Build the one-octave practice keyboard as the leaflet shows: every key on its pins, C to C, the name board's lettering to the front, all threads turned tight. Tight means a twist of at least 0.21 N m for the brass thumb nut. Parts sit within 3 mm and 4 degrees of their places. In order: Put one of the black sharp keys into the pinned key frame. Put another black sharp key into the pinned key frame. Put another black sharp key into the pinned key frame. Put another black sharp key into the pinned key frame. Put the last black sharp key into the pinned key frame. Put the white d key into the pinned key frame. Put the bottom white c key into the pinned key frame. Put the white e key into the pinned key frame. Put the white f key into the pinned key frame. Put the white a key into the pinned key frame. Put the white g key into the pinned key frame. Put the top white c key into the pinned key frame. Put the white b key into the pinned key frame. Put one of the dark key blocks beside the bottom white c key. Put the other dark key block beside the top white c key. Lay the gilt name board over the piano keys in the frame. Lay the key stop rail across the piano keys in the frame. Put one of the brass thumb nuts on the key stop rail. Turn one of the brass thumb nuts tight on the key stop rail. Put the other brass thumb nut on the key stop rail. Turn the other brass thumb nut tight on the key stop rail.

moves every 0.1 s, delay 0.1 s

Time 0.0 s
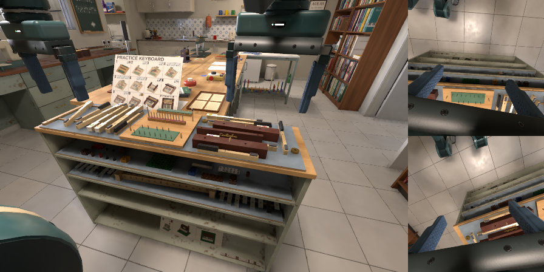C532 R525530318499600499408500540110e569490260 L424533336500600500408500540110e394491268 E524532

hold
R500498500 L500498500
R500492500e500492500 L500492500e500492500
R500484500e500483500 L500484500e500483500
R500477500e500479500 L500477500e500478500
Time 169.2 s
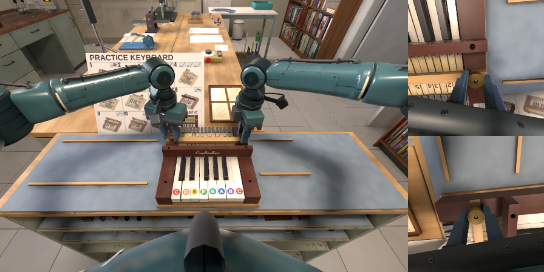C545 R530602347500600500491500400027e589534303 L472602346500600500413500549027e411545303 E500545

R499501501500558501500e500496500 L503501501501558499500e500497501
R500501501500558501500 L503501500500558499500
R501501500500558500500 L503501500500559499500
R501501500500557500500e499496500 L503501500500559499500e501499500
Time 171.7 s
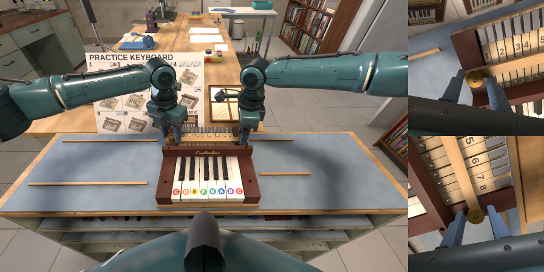C545 R530602348501600500486500599040e587529303 L472602346499600500596501472040e411543303 E500545

R500500500500442499500 L500500500500442500500
R500500500500442500500 L500500500499442500500
R500501500500442500500e502504500 L500500500499442500500e499499500
R500500500500442500500 L500500500500442500500
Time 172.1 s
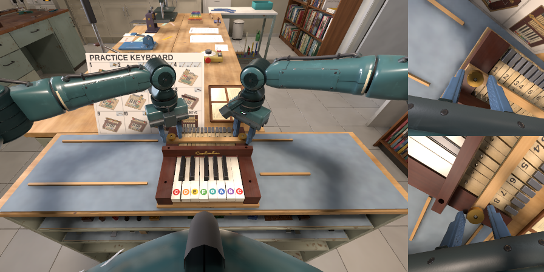C545 R530602348500600501414499552040e588531303 L472602346500600500583500556040e411544303 E500545

R499499500500441500500 L500499500500442500500
R500500500500442499500e500501500 L500500500499442500500
R500501500500442499500 L500500500499442500500
R499500500500442500500 L500500500500442500500e501499501
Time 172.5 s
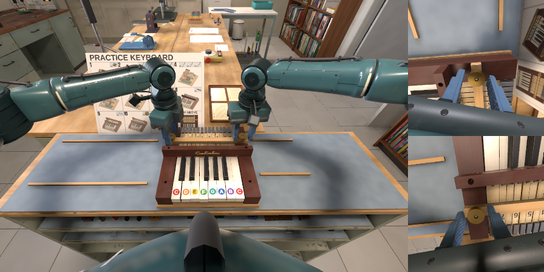C545 R530602348500600500406500466040e588532303 L472602346500600500508500600040e411545303 E500545

R500500500500442500500 L500500500500442500500
R501499500500442500500e502501499 L500500500499442500500
R500500500500442500500 L500500500499442500500
R500500500500442500500 L500500500500442500500
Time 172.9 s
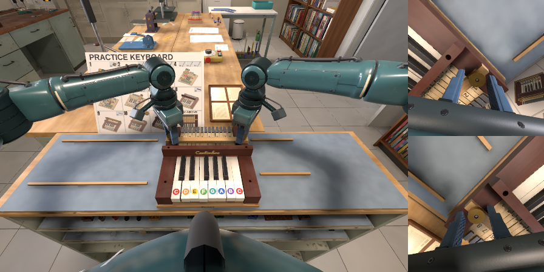C545 R530602348499600499467499405040e589534303 L472602346500600500428500569040e411545303 E500545

R500501500501442499500e499501500 L500500500500442500500e499501499
R500500500501442499500 L500500500499441500500
R500499500500442500500 L500500500499442500500
R500500500500442500500e500501500 L500501500500443500500e500501500
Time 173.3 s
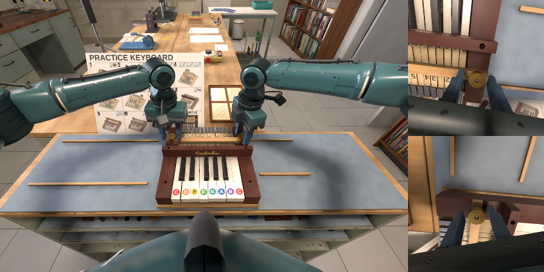C545 R530602347500600499553499415040e589535303 L472602346501600500401501487040e411546303 E500545

R500500500500442500500 L500500500500442500500
R500500500500442500500 L500499500500441500500
R500500500500442499500e501501499 L500500500500442500500
R500500500500442499500 L500500500500443500500e500500500
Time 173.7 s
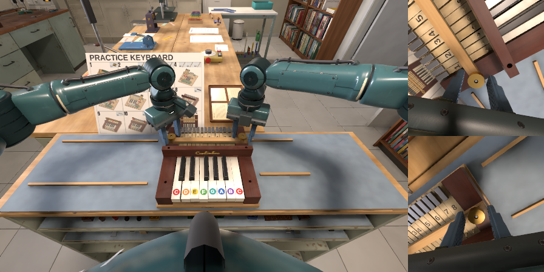C545 R530602348500600499599500487040e588535303 L472602346500600501447501415040e411547302 E500545

R500500500500442500500 L500500500499442500500
R500500500500446500460 L500500500500446500460
R500501500500468500500 L500501500500468500500
R500500500500494500500 L499500500500494500500
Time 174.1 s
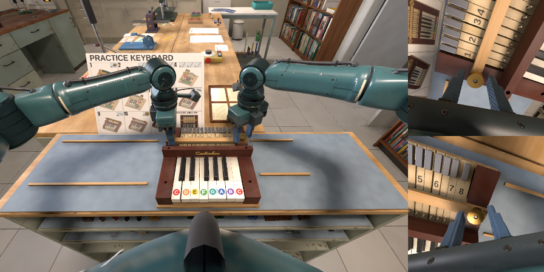C545 R530602347501600499577499563033e588537303 L472602346500600501525501403035e411548302 E500545

R500499500500523500500e500496500 L500500500500523500500e499497500
R501500500500547500500 L500500499500547500500
R500500500500557500500 L500500499500557500500
R500500500500558500500e500497500 L500500500500558500500e499496500
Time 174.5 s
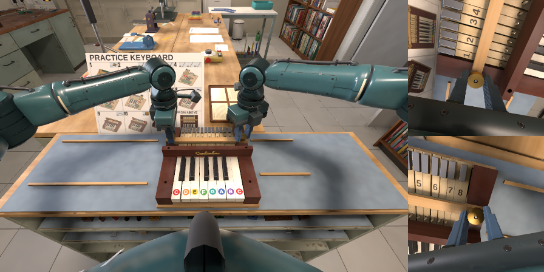C545 R530602347501600499597499524027e588536303 L472602346500600501481501402027e411547302 E500545

R500500500500558501500 L500500500500558500500
R500500500500558500500 L500500500501558500500
R500500500500558500500e500497500 L501500501501558500500e501497501
R500500500500558500500 L501500501500558500500
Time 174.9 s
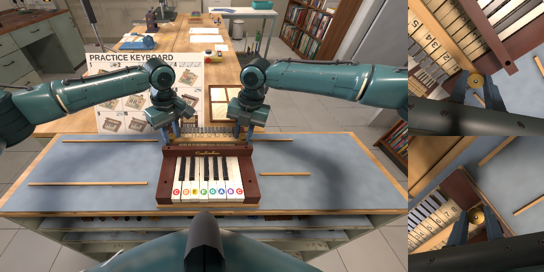C545 R530602347500600499580499440027e588535303 L472602346500600500412500453027e410546302 E500545

R499500500500558500500 L501500501500558499500
R499500500500558501500e500496500 L502500501501558499500e499496500
R499500500500558501500 L502500501501558499500
R499500501500558500500 L502500501501558499500
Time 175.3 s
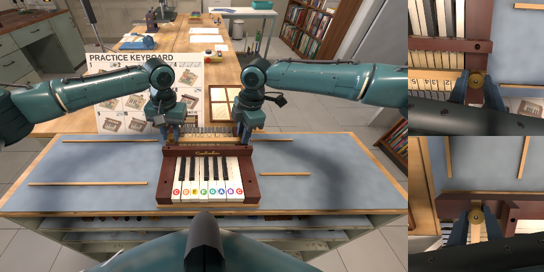C545 R530602347499600499503499400027e589534303 L472602346500600500408500539027e411545303 E500545

R499500501500557500500e499496500 L503500501500558499500
R499500501501558501500 L503500500500559499500
R499500501501559501500 L503500500500559499500
R500500501500558501500e499497500 L503500500500558499500e501497500
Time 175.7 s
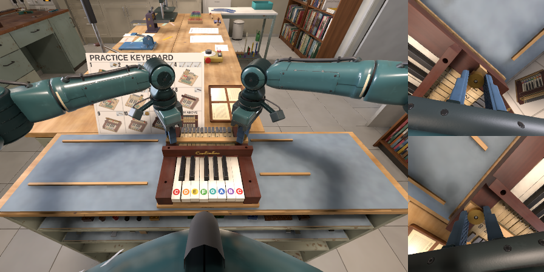C545 R530602347499600500425500434027e589533303 L472602346499600500471500596027e411545303 E500545

R500500501500558501500 L503500500500558499500
R500500501500558500500 L503500499500559499500
R500500501500558500500e498496500 L503500499500559499500e501498500
R500500501501558501500 L503500499500558499500
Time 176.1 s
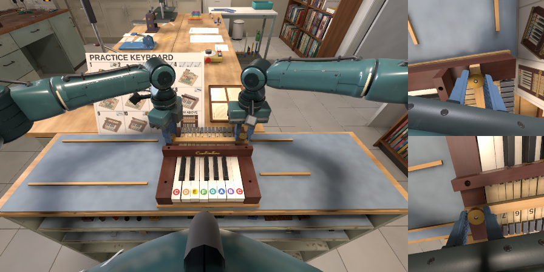C545 R530602347500600500401500517027e588531303 L472602346499600500557501582027e411544303 E500545

R500500501501558501500e499495500 L503500498500558499500
R501500501501558501500 L503500498500558499500
R501500501500558500500 L502500498500558499500
R501500501500558500500e498496500 L502500498500558500500e500497500
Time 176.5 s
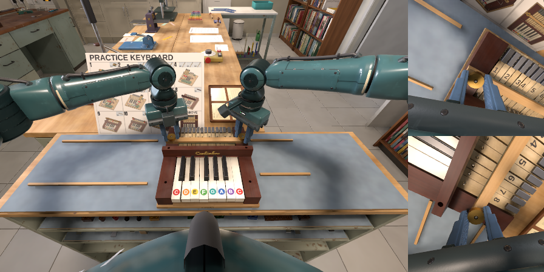C545 R530602347501600500451500587027e588530303 L472602347499600501600501509027e411544303 E500545

R501500501501558500500 L502500498500559500500
R501500501501554500500 L501500498500555500500
R501500501501534500500e499496500 L501500498499534500500
hold
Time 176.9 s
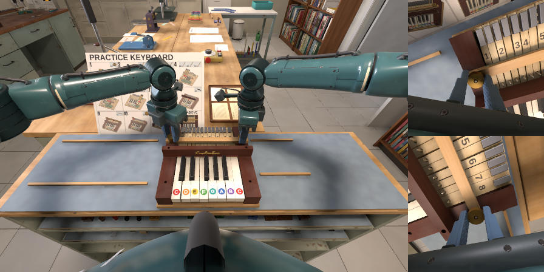C545 R530602347501600500529500596027e587528303 L472602346500600501574501433027e411543303 E500545

L501500498500502500500
R501500501501500500500
hold
R501500501501500500513 L501500498499499500513
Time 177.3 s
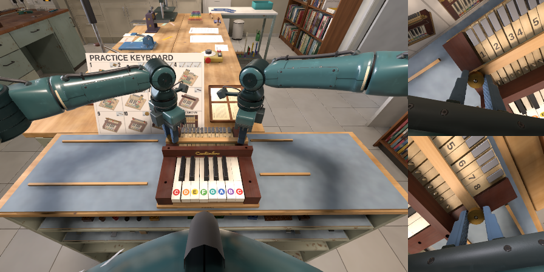C545 R530603347501600500534500594027e587528303 L472602346500600501571501430027e411543303 E500545

R501500501501499500500
R501500501501494500500 L501500499500495500500
R500500500500474500500 L500500500500474500500
R500500500500453500500 L499500500499452500500e500499500
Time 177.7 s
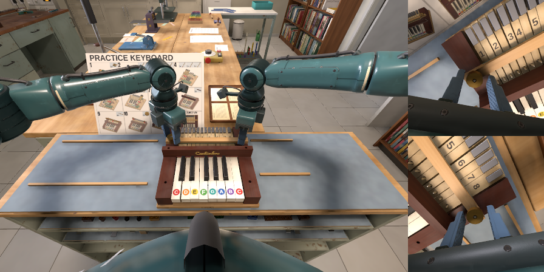C545 R530603348501600500526499597040e587529303 L472602346500600501577501436040e411544303 E500545

R500500500500443500500 L499500500499443500500
R500500499500442499500e502502499 L500500500500443500500
R500500500500442499500 L500500500500442500500
R499500500500442500500e501502500 L500500500500442500500e501499501
